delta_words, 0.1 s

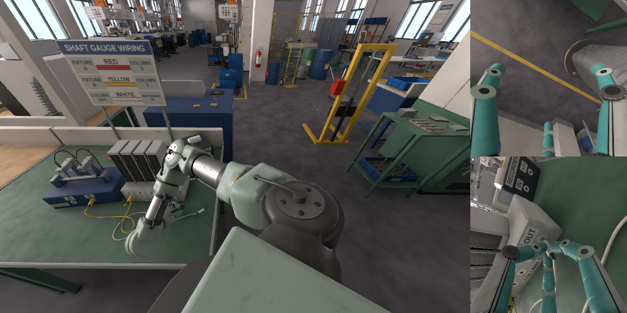R -273 611 405, 0 47 88, 1 88 -47, 7, tips 0 -11 144, 10 6 144, -10 6 144. L -500 295 -204, 0 100 0, 50 0 87, 142, tips 0 82 147, 71 -41 147, -71 -41 147. Base. Head -60 40. Camera 653, 0 64 77, 100 0 0

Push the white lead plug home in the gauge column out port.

R away 10 close 7t500513493i479490485m521489486 L right 0 B500500500
